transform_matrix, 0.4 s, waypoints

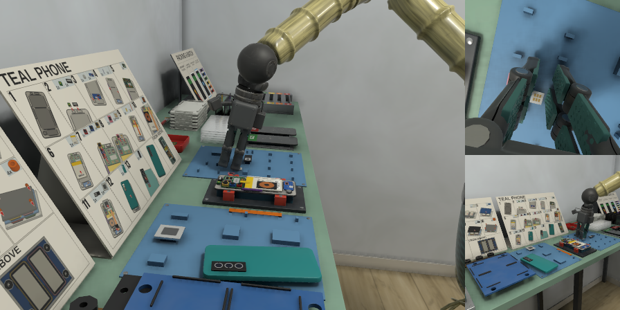R 693 101 25, 19 7 -98, 35 -94 0, 19. Camera 309 859 338, 42 -84 -34, -89 -46 4
matrix: 0.915 0.354 0.193 0.693 0.347 -0.935 0.072 0.101 0.206 0.001 -0.978 0.025; gripper: 0.019

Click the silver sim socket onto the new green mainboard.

matrix: 0.912 0.363 0.193 0.693 0.355 -0.932 0.074 0.101 0.206 0.001 -0.978 0.022; gripper: 0.008
